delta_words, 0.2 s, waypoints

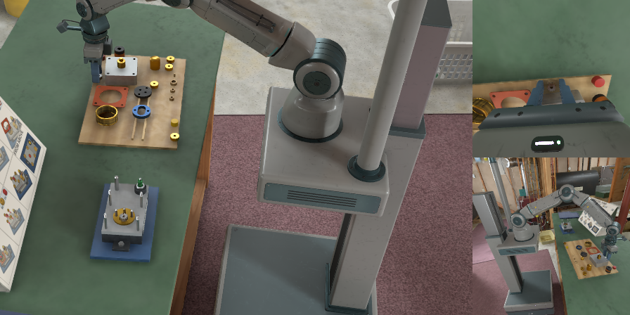R -294 1263 1667, 0 100 0, 1 0 100, 31. Base. Camera 1286, 5 68 73, 100 -8 0

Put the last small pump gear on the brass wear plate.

R right 0 close 3 B500500500
